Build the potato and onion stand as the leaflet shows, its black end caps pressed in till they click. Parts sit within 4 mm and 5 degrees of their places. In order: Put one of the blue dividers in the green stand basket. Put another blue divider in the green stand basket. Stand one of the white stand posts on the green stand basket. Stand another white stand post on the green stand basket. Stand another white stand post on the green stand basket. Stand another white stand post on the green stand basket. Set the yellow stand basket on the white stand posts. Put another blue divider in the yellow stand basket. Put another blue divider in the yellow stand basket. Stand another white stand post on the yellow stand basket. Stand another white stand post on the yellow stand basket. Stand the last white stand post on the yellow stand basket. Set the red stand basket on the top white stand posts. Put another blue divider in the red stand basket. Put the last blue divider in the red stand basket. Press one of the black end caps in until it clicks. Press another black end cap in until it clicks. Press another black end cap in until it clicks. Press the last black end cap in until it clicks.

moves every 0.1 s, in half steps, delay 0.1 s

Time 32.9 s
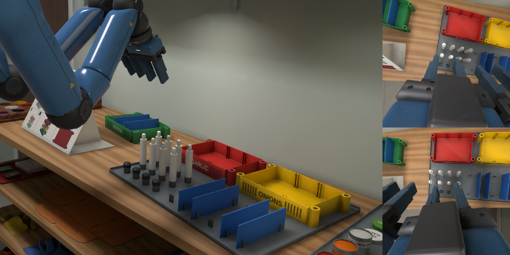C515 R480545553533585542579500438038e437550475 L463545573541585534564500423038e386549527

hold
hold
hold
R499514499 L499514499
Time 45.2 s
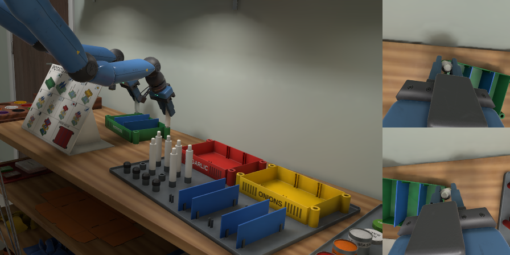C515 R485599672532585541578501438025e417543585 L447600727540585534563501423025e362529659

R499508499 L500508500
R499506499 L500506500
R500504500
hold
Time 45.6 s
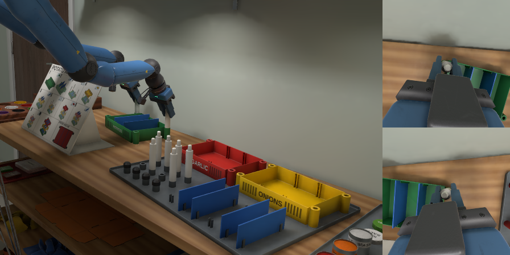C515 R484600672532585541578501438025e417543585 L447601727541585534563501423025e363527660

R500504500500500500500
hold
hold
R501500501
hold
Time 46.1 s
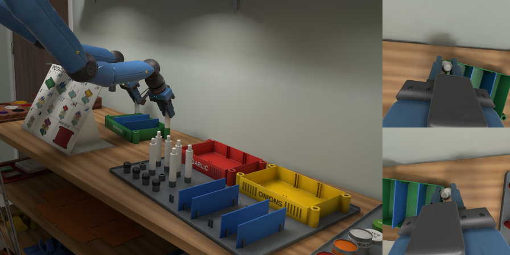C515 R484600672532585542578501438025e417543585 L447601727541585534563501423025e363527660

hold
R500500500
R500500500500500500513 L499504499500500500514
hold
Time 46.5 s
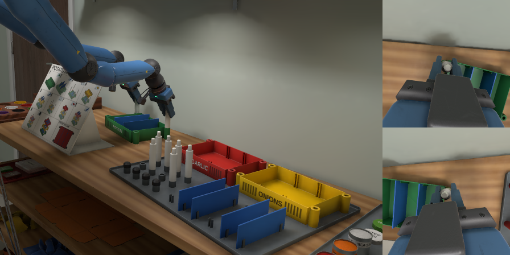C515 R484600672532585542578501438025e417543585 L447601727541585534563501423025e363528660

hold
hold
hold
hold
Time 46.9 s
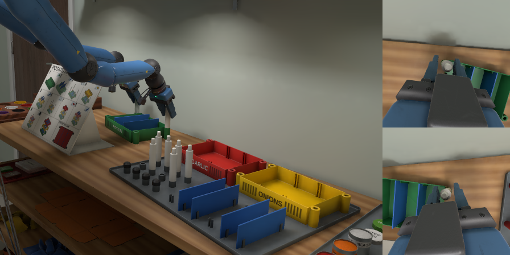C515 R485601672532585541578501438038e417543585 L447602727540585534563501423039e363528660

L500496500
R499486499 L500484500
R499470499 L500466500
R499458499 L499454499
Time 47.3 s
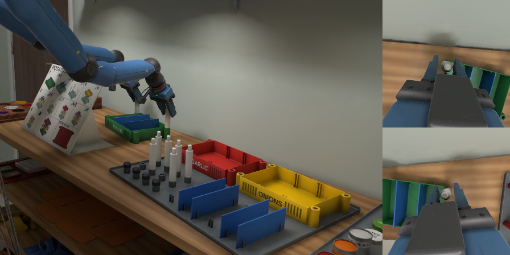C515 R485597672532585541578501438038e417543584 L447598727540585534563501423039e362530659

R499452499 L500450497
R488442495499500501500 L495442485499500501500
R473434491496500502500 L489432465496502504500
R451440485493500505500 L481440439493502507500
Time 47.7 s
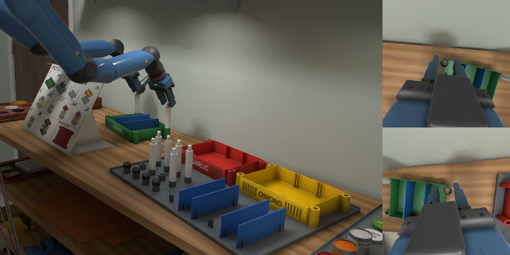C515 R482585671532586540578501438038e416544584 L446585723539586533563501422039e359535655

R428456477490500507500 L471454413492500509500
R417466475489502509500 L465466400492500512500
R415468474489502509500 L465468394491502510500
R417468475489500509500 L466470395491502510500
